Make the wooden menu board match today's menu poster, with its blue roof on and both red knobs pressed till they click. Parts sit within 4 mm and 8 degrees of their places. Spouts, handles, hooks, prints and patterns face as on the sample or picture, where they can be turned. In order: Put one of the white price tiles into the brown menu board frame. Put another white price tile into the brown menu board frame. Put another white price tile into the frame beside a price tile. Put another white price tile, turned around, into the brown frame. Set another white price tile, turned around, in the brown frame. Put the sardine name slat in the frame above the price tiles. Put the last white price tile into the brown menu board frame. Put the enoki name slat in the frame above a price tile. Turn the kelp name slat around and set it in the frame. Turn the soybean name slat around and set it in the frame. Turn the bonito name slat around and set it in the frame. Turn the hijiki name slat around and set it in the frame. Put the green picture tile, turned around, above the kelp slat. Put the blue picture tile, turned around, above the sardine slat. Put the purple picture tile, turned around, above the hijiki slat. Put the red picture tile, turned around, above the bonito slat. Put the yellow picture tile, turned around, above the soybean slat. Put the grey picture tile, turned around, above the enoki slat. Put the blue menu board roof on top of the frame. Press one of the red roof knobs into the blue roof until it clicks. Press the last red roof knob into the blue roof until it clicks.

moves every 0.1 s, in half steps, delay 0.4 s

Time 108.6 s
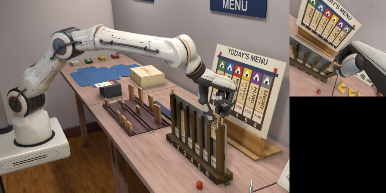C521 R554624519503600501591497541008t521551677i533581678m509581678r485561579l469559572e431558547

R496498503i500504500r500499506l501499504
Rr500500504l502497505
R497496501500502500500t500499500r500500503l501498504
R497486501500508500500r500500503l501498504
R496474503500516500500r500500503l500500503
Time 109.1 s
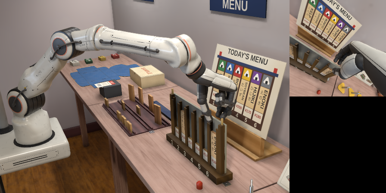C521 R554624520503600501591497541025t521544677i533589678m509589678r486557584l469558577e431558547

R487464511500524500500r500500503
R476462519500532500500r500500503
R459468532498536499500
R448478544497536501500
R443486548499536502500
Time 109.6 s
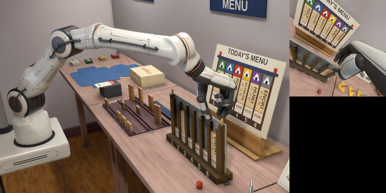C521 R554621520503600501593497536027t521542677i533590678m509590678r486557591l470555584e430556548

R445488549499536502500
R447490550499536502500
R448492551499536502500
R451494551498536503500
R453496552498536503500
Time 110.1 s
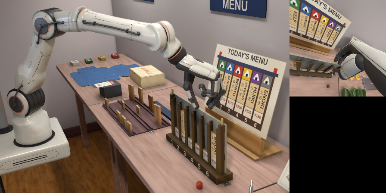C521 R544615528503600501600497503027t521542677i533590678m509590678r486557594l470555585e413540560

R457496552498536503500
R459498553500538504500
R462500552500538504500
R464502553500536504500
R466504552500536504500
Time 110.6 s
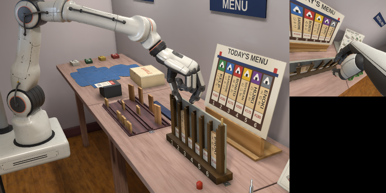C521 R531613542503600500595497469027t521542677i533590678m509590678r486557594l470555585e396532571

R467504550498538503500
R469506551498538503500
R471508552501536503500
R474510554501536503500
R477510554500538504500
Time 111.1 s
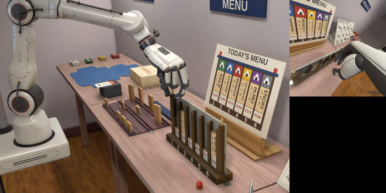C521 R521613556502600499578498438027t521542677i533590678m509590678r486557594l470555585e388530576

R479512555500538504500
R479514555500538504500
R480516556503538504500
R482516556503536504500
R482518556501536503500
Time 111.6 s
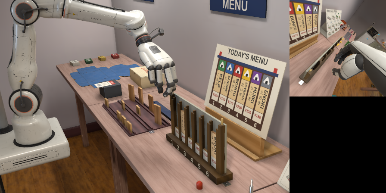C521 R513615570502600499552498414027t521542677i533590678m509590678r486557594l470555585e390530580

R484518557501538503500
R487520557503538504500
R489522556503538504500
R491522557501538503500
R492522560501536503500
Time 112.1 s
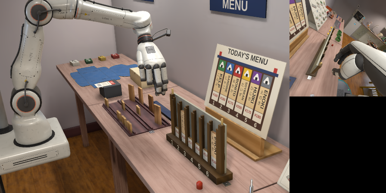C521 R508619585502600499519498402027t521542677i533590678m509590678r486557594l470555585e400533586

R495524559503536504500
R495526559503538502500
R495528559503538502500
R496528560502536501500
R499530559502538501500
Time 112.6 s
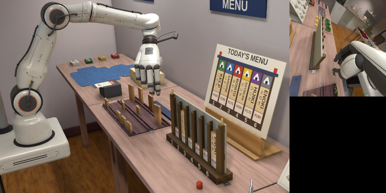C521 R506625601501600498484499401027t521542677i533590678m509590678r486557594l470555585e412540594

R501530560503538502500
R503530561503538502500
R504530559504536500500
R505532560503536499500
R505532558503534499500
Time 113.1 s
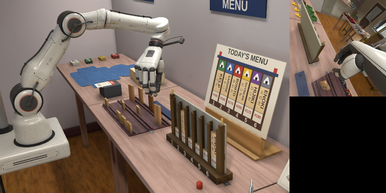C521 R505633618501600498447499415027t521542677i533590678m509590678r486557594l470555585e428554605

R506526547504528500500
R505518532504520500500
R502508517504512500500
hold
R500498500
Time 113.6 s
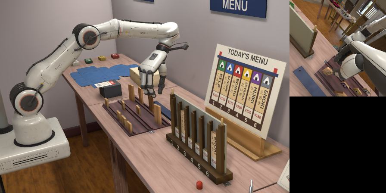C521 R506641633501600498424500435027t521542677i533590678m509590678r486557594l470555585e436566611

hold
hold
hold
R499498497
R500500496
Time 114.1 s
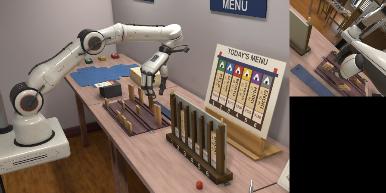C521 R507643638501600500418501443027t521542677i533590678m509590678r486557594l470555585e439571612

hold
hold
hold
R495510488t500502500i500499500m500499500
R492524477t501507498i500497499m500497499r500500498l501500499
R493534476t500503500i500499500m500499500r500500499l501500500
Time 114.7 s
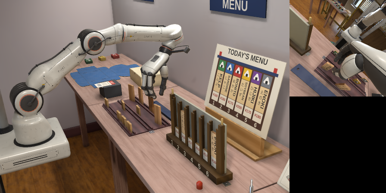C521 R507644637501600500418501443027t521542677i533590678m509590678r486557594l470555585e439571612

R493538480498498499500t500506499i500497500m500497499r500500498l500501498
R493536487t501509498i499495499m500495498r500500496l501500496
R497532494500500500500t500497500i500499500m500500501r500500501l500500501
R499530497i501502500m500502501r500500503
R498528499t499497502i501500501m500500501
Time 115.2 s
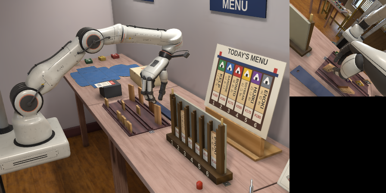C521 R506650633501600500418501443021t522547676i533589678m509588678r486557593l470555584e439569610

R498516499i500497500m500495500
R498506499t500504500i500496500
Rt500506500i500495500m500495500
Ri500496500m500495500
Rt500504500i500495500m500495500
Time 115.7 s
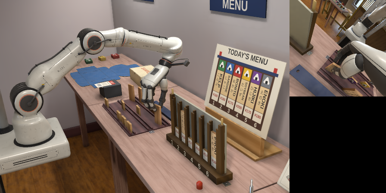C521 R506659632501600499418500443019t521547677i534586678m509586678r486557594l470555584e439570611

Rt500500499i500495500m500500499
R497496496t500505499i499499500m500498499
R497478496t501511497i499498499m500496498r500500497l501500497
R499456497500496500500t502517495i499496497m500493497r500500496l501501496
R499446490500484500500i499493497m499492497r500500496
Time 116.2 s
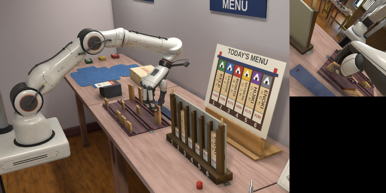C521 R506659633501600500418500443007t521551677i534580678m509579678r486557594l470555585e440570611

R499446481500472500500t501515495i498492497r500500496l501501496
R499454477500466500500r500500496
R501466478499464502500r500501496l500501497
R499474477499462502500r500501496l500501497
R499472477498462499500
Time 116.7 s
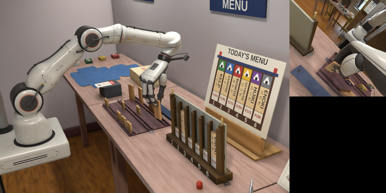C521 R506650631501600500423501436005t522554676i534580678m509579678r486557589l470556581e438567610

R498472478498464499500r499501496l500501497
R498472478498464499500
R499472477498464499500
R499470477500464500500r500502498l500501498
R501472478499464502500
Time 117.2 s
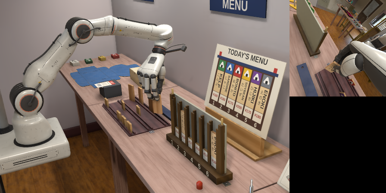C521 R506641625501600500450501414005t521554676i533580678m508579678r486558583l470558575e430557608

R499472477498464499500
R499472477498464499500
R499470477498464499500
R501472478498464499500
R498472478500464500500
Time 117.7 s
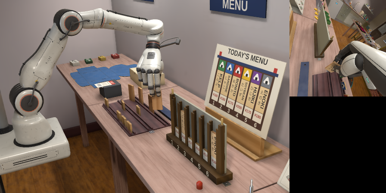C521 R507634620500600500482500402005t521554676i533580678m508579678r486560580l469560572e420548604

R499472477500466500500
R499470477499464497500
R499472477499464497500
R499472477500464500500
R501474478500464500500
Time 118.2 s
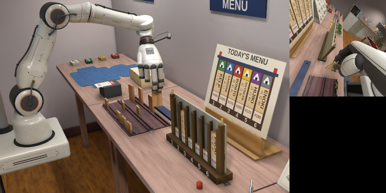C521 R507627614500600499517500401005t521554676i533580678m508579678r486560580l469560572e409539598

R501474478499464497500
R501474478499464497500
R501474478501464498500
R504474477500466500500
R504474477501464498500
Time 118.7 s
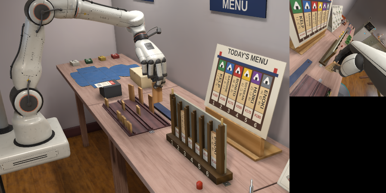C521 R507620608500600499549499413005t521554676i533580678m508579678r486560580l469560572e398533590

R505476478501464498500
R504476477501464498500
R505478478501464498500
R505480478501466498500
R508480477501464498500
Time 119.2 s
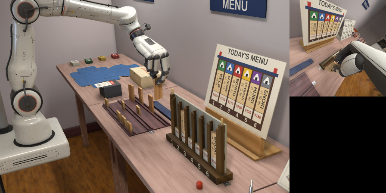C521 R509614602501600499576499435005t521554676i533580678m508579678r486560580l469560572e386530583

R508482477501464498500t500514495m500492496r499501499
R508482477501464498500
R510482478501464498500
R513484477501464498500
R514488478501466498500
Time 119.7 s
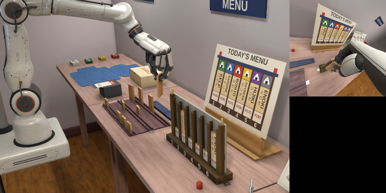C521 R511608596501600499594499465005t521554676i533580678m508579678r486560580l469560572e379529578

R517490478501466498500
R520492477501464498500
R522496478501464498500
R526500478501464498500
R531504478503464499500
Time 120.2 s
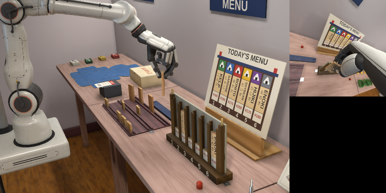C521 R515605590502600499600498499005t521553676i533580678m509579678r485561579l469560572e377529577

R534506480503466499500
R529508484501474498500
R522506489501482498500
R510502494501490498500
hold
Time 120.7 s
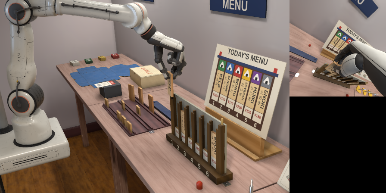C521 R522605585502600500595498532005t521553676i533580678m509579678r485561579l469560572e386530576

hold
hold
hold
hold
R496500500
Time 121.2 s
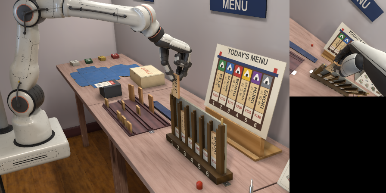C521 R526606583503600501590497544005t521553676i533580678m509579678r485561579l469560572e394531574

hold
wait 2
R501500503
R504502505499502497500
R504506505
R501508503
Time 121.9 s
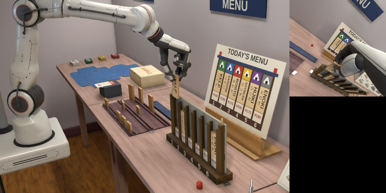C521 R526606583503600501590497543005t521553676i533580678m509579678r485561579l469560572e394531574

R498514499
R498520499
R498522499
R498518499
hold
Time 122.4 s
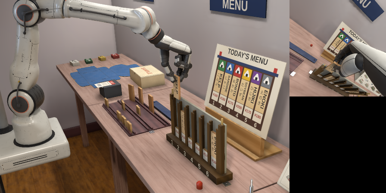C521 R527608583504600500590496543005t521553676i533580678m509579678r485561579l469560572e394531574

R497500501
hold
hold
R498512499
R498526499
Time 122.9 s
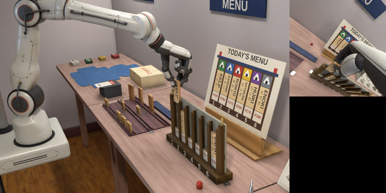C521 R527612583504600500590496543005t521553676i533580678m509579678r485561579l469560572e395531574

R498534499
R497532501
R497532498
R497530501t500511497i500495498m499494497
R498518499t500504499i500498499m500498499
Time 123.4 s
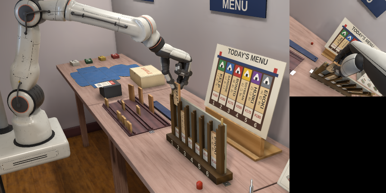C521 R527616583504600500590496543005t521553676i533580678m509579678r485561579l469560572e396532574

Rt500499500i500501500m500501500
R498498499t500499500i499502500m500501500
Rt500499500i499502500m500502500
Rt500498500i500502500m500502500
Rt500495500i500505500m500507500r500499502l500499502
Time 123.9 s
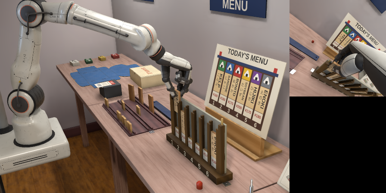C521 R527624583504600501590496543006t521552677i534580678m509579678r485561579l469560572e397532574

Rt500492500i501508500m500509500
Rr500498508l501497507
Rr500498506l502496506
Rl501498507
R498496499500502500500r501498505l501500505
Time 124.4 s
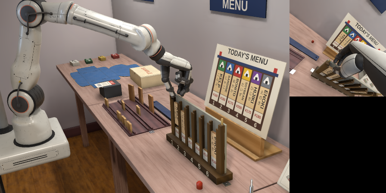C521 R527624583504600500590496543020t521546677i533587678m509587678r485560581l468559573e397532574

R498490499500510500500
R497480501499518502500r500500503l501500502
R495472504499528502500r500500502l500500502
R493468508500534500500r500501502
R487474516500536500500r500501502
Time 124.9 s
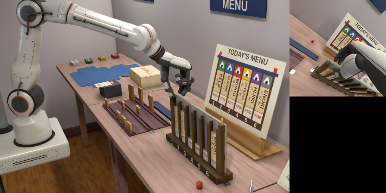C521 R527623583504600500591496541027t521543677i534590678m509590678r486556590l469556583e397532574

R482480524497538501500
R477488533497538501500
R476490535497538501500
R473494535499538502500
R476496535499536502500
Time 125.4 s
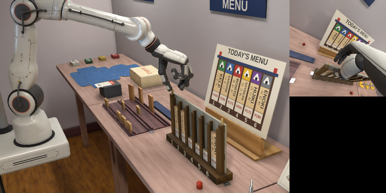C521 R525617587503600500600497509027t521543677i534590678m509590678r486557594l469556585e389530577

R474500534499538502500
R474500534499538502500
R476500535499538502500
R477502533499538502500
R475506532499538502500
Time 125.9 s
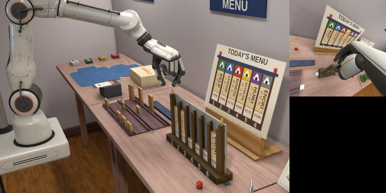C521 R519615595503600499597497478027t521543677i534590678m509590678r486557594l469556585e385529579

R476506530498538503500
R478508531500538504500
R478508531501536503500
R476510530501536503500
R476510530501538503500
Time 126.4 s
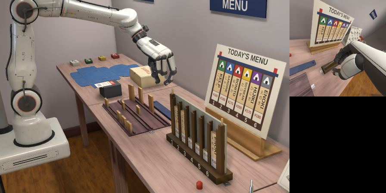C521 R513615604503600498583497444027t521543677i534590678m509590678r486557594l469556585e386530582

R477512529500538504500
R477512529500538504500
R477514529501538503500
R477514529501538503500
R479514529501538503500
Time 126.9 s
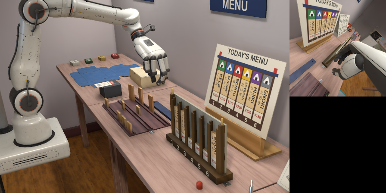C521 R508618613502600498558497419027t521543677i534590678m509590678r486557594l469556585e393532588

R479516529501538503500
R478518527501538503500
R478518527503538504500
R478516527503538504500
R479518525501538503500
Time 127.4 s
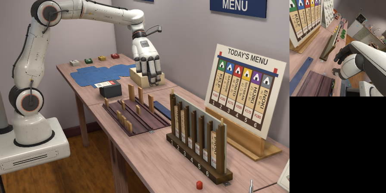C521 R502621621501600498525498403027t521543677i534590678m509590678r486557594l469556585e402536596

R479518525502538501500
R479520525502538501500
R479520525502538501500
R481520526501536503500
R481520526503538502500
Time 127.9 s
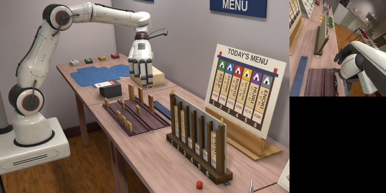C521 R497626628500600499489499401027t521543677i534590678m509590678r486557594l469556585e411542604

R482520524503538502500
R480520523502538501500
R480522523502536501500
R480522523502538501500
R483522522502538501500
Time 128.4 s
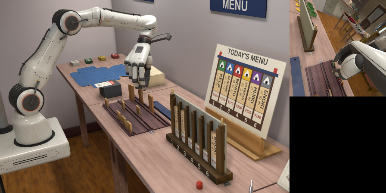C521 R492631636501600500455500411027t521543677i534590678m509590678r486557594l469556585e418548609

R483522522503538499500
R481522522503536499500
R482522520502534501500
R485520519502532501500
R489516515503526499500
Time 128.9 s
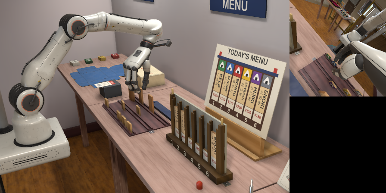C521 R487639644501600499423500436027t521543677i534590678m509590678r486557594l469556585e424554612

R490510510503518499500
R494504503
hold
hold
hold
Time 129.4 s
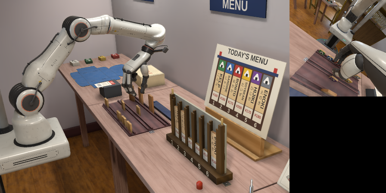C521 R483644648501600499410501457027t521543677i534590678m509590678r486557594l469556585e426556612

hold
R500498496
hold
hold
hold
B502501500
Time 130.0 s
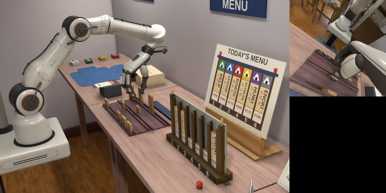C521 R483644649501600500409501459027t521543677i534590678m509590678r486557594l469556585e426556612

B510506500
B523514500
B536522500
B543526500
B543526500
B536522500
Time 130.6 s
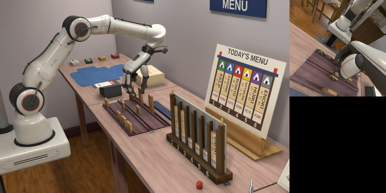C521 R484644649501600500409501459027t521543677i534590678m509590678r486557594l469556585e427556613

B524515500
hold
hold
hold
hold
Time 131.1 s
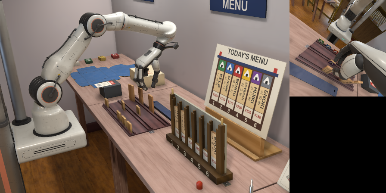C521 R499644670501600500409500459027t521543677i534590678m509590678r486557594l469556585e441556633

hold
hold
hold
R495512488t500502500i500498500m500498500
R493526480t501504499i499500500l501500499
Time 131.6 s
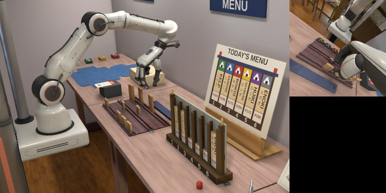C521 R500644672501600500409501459027t521543677i534590678m509590678r486557594l469556585e443556635

R493534480t501508498i499498500m500497499r500500497l501500497
R494534483t500501500i500501500m500499500r499500500l501500500
R495534488t500503499i500498499m500498499r500500499l500500499
R497530494t500507498i500496499m500496499r500500496l500500496
R498528499t500498500i500501500m500501500r500500501l500500501
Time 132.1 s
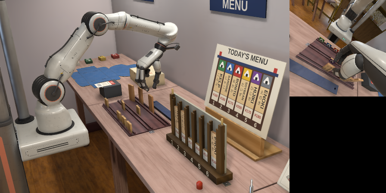C521 R499647670501600500409501459024t521544676i534589678m509589678r486557594l470556585e443555635

R498526499t500499500i500501500m500500501r500500501l500500501
R498518499t500495502i501501501m500500501r500500503l500500503
R499506497t500500502i500498501m500496501
R499500497t500501501i500497501m500495500
Rt500504500i500495500m500495500
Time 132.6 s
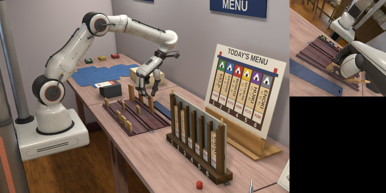C521 R498656668501600500409501459014t522551675i533587677m509586677r486557590l470556582e444556635

Rt500505500i500494500m500495500
Ri500494500m500495500
R498494499t500501500i500494500m500498500
R499476497t500499500i500494500m500500499
R499456493500496500500t500505498i500498499m500497498
